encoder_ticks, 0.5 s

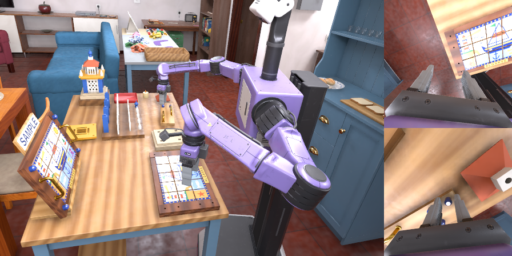R joints 83 67 84 61 -59 -93 -144, 529 -569 34, 0 0 -100, -26 -97 0, 31. L joints 129 98 66 134 -35 -132 -110, 341 363 192, 0 0 -100, -27 -96 0, 67. Torso joints 718. Base. Camera 358 1055 733, -2 -88 -48, -100 -2 6
2988,2813,3006,2740,1381,993,407,31,3521,3167,2797,3572,1645,550,794,67,718,0,0,2048

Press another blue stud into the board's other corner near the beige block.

2988,2812,3006,2739,1380,994,407,0,3521,3167,2797,3571,1645,550,794,67,718,0,0,2048
